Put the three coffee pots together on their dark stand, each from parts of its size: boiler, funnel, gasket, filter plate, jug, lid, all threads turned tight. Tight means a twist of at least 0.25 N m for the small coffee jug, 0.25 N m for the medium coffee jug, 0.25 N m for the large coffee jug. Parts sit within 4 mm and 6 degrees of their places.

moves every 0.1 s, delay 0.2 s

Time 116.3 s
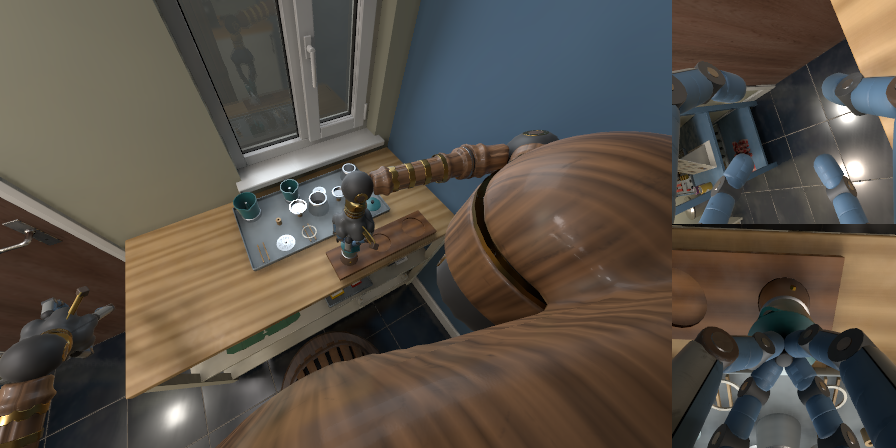C556 R519675344500600500404500527011t500486679i514500679m500516679r484500678e621587354 L315675276437571532567529568090t500555679i554500679m500445679r446500679e387638153 E471557

Rt500504498i494500497m500494497r506500497
R500500499t500499500i501500500m500501500r499500500
R500499499t500499500i501500500r499500500
R501498499t500498500i502500500m500502500r498500500
R501497499t500498500i502500500m500502500r498500500
R501497499t500494499i506500499m500506499r495500499
R500498499t500489500i511500500m500510500r489500500
Rt500490500i510500500
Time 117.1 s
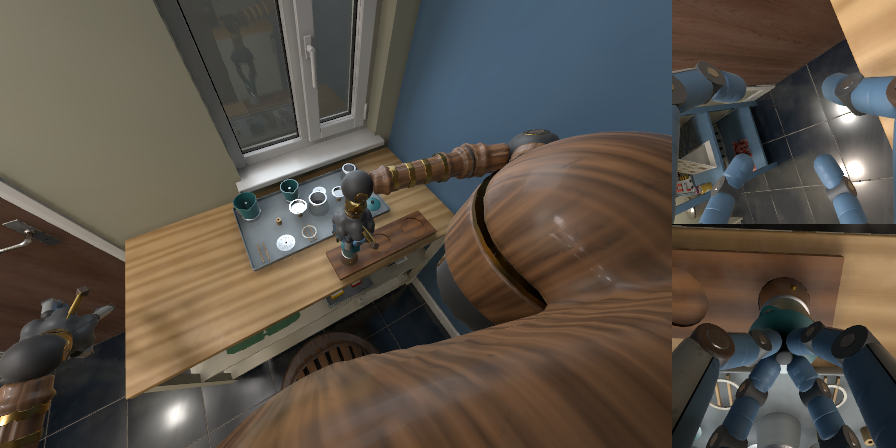C556 R519674344500600500404500527018t500482679i518500679m500519679r481500678e621587354 L315675276437571532567529568090t500555679i554500679m500445679r446500679e387638153 E471557

Rr494500501
R501499499
hold
hold
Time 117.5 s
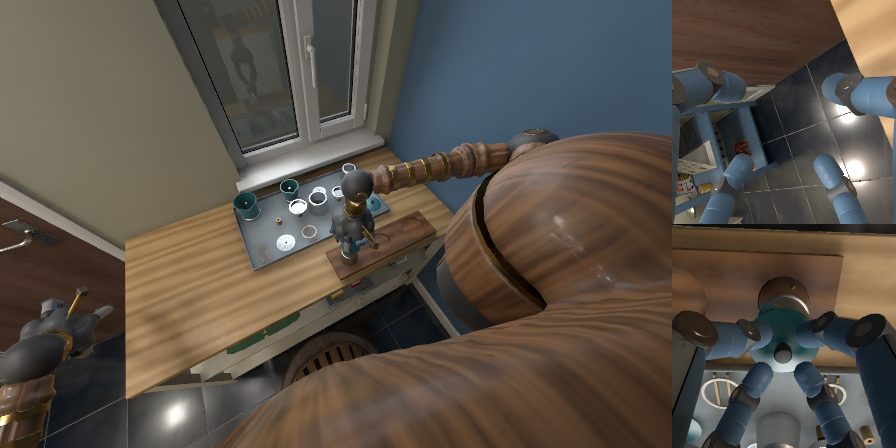C556 R519674344500600500404500527036t500472679i527500679m500528679r472500679e621587354 L315675276437571532567529568090t500555679i554500679m500445679r446500679e387638153 E471557

R501489499t500495500i505500500m500505500r495500500
R501478500t500490500i511500500m500511500r490500500e501486503
R501470502t500485500i516500500m500515500r485500500e501480504
R501467505t500483500i518500500m500518500r483500500e501478504
R501474512r487500500e502480503
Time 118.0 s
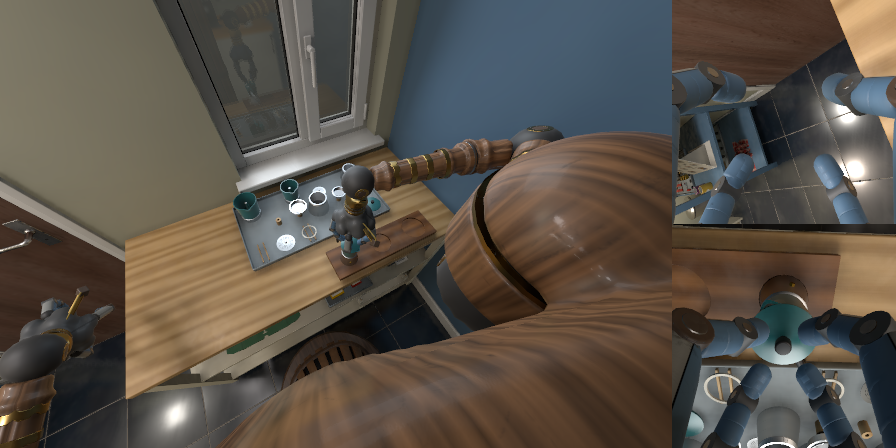C556 R519669344500600500404500527045t500467679i531500679m500532679r468500679e621584355 L315675276437570532567529568090t500555679i554500679m500445679r446500679e387638153 E471557

R501486521
R501498533
R501506542
R502510546
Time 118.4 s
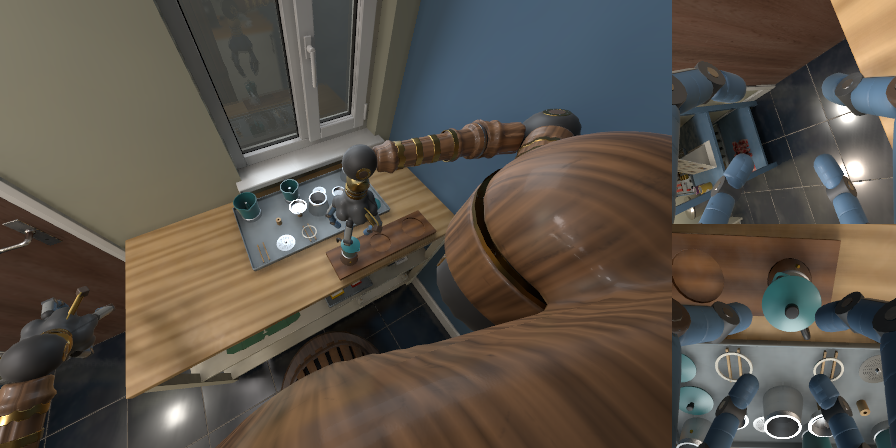C556 R519658350500600500404500527078t500451679i548500679m500549679r452500679e622575356 L315675276437570532567529568090t500555679i554500679m500445679r446500679e387638153 E471557

R503512547
R502512548e493502505
R502511548e492502506
R502511548e490504507
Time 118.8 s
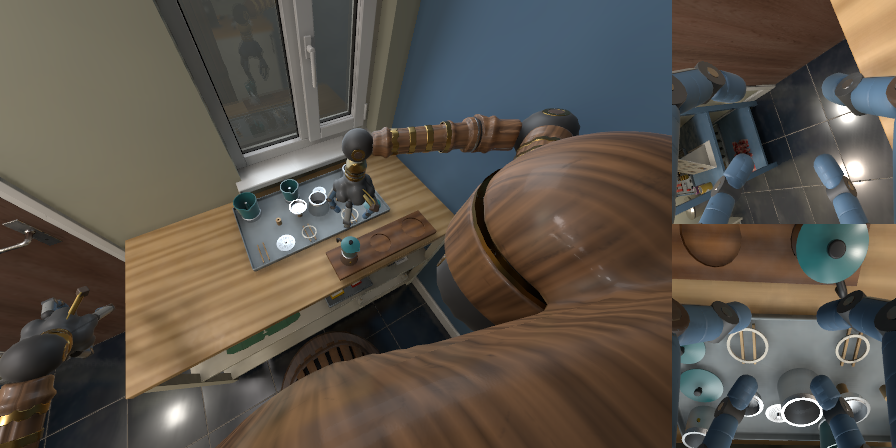C556 R519663373500600499404501527080t500450679i549500679m500550679r451500679e620576357 L315675276437571532567529568090t500555679i554500679m500445679r446500679e387638153 E471557

R502512548e488505508
R502512549e487503509
R502512549e484505510
R501511548e481507511
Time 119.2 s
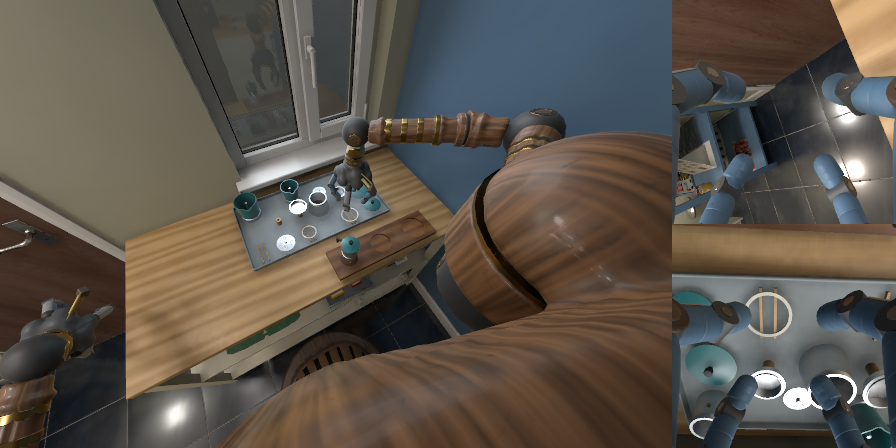C556 R520669394500600499404500527080t500450679i549500679m500550679r451500679e615578360 L315675275437571532567529568090t500555679i554500679m500445679r446500679e387638153 E471557

R501511548e480507511
R502512548e479507511
R502512548502500500500e476507512
R502511549e474506512
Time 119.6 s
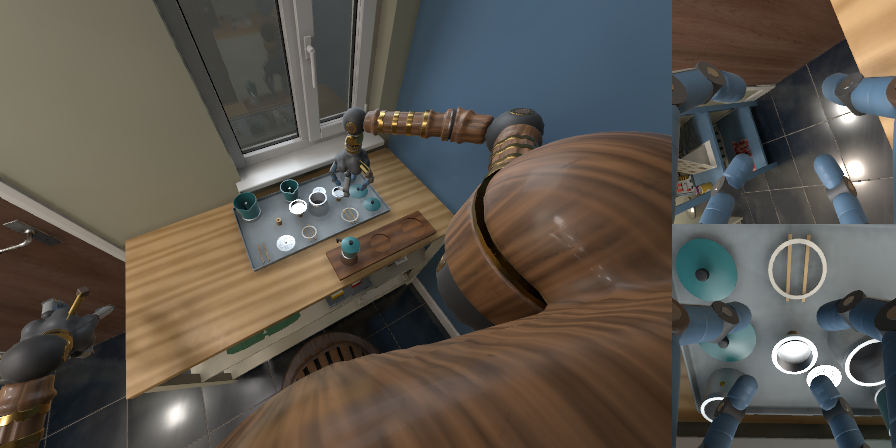C556 R521674416500600498404500527080t500450679i549500679m500550679r451500679e606581365 L315675275437570532567529568090t500555679i554500679m500445679r446500679e387638153 E471557

R501511549e469509513
R501512548e466509513
R501512547e464508512
R502511546e460509512
